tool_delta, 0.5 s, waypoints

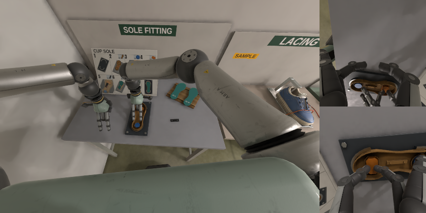R -136 609 416, 0 100 -1, -6 -1 -100, 6, tips 0 -15 145, 23 99 132, 0 9 145, -23 99 132. L -311 573 336, 0 100 -1, -5 1 100, 25, tips 0 22 128, 23 -102 130, 0 -20 130, -23 -102 129. Base. Camera 653, 0 82 57, 100 0 0

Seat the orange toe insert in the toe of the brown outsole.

R498503504500500500494t500508497i500496503m500493498r500496503 L500500500500500500501t500500499i500499499m500500500r500500500 B500500500
